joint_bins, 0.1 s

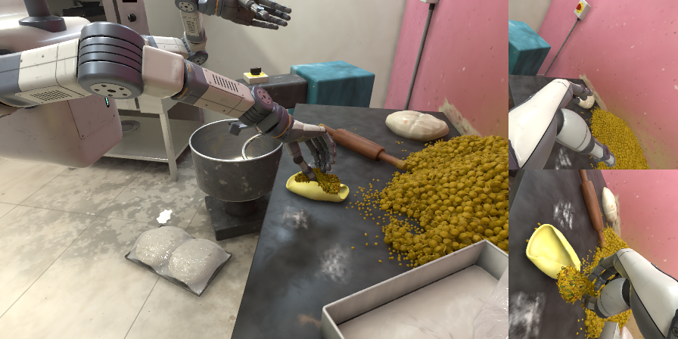R joints 105 7 -129 73 -114 23 -157, 608 34 902, 48 -19 -85, 46 89 6, 17, tips 16 30 124, 21 67 125, 4 58 125, -12 57 122, -28 59 110. L joints 58 63 -19 136 33 -98 135, 474 272 1202, 90 -34 -26, -34 -94 5, 96, tips 15 12 123, 21 -106 124, 4 -106 125, -13 -107 122, -28 -104 102. Torso joints 528. Camera 600 -588 1285, -18 83 -53, 98 21 -1

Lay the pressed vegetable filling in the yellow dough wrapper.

123 116 129 117 133 129 124 36 128 128 128 128 128 128 128 128 128 128 128 128 128 128 128 128 128 128 128 128 128 128 255 128 128 128 128 128 128 128 128 128 128 128 128 128 128 128 128
